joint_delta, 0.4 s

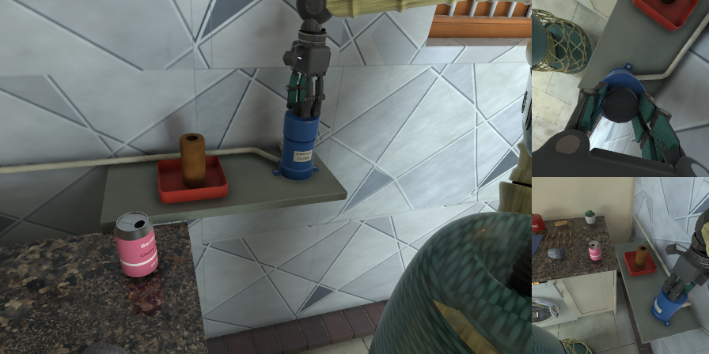R joints 170 24 28 106 153 77 137, 599 -181 1122, 0 0 -100, 97 -26 0, 52. Torso joints 416. Base. Camera 72 490 1444, 58 -61 -54, -70 -72 6

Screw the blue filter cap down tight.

R488517520498484512491514 B500500500
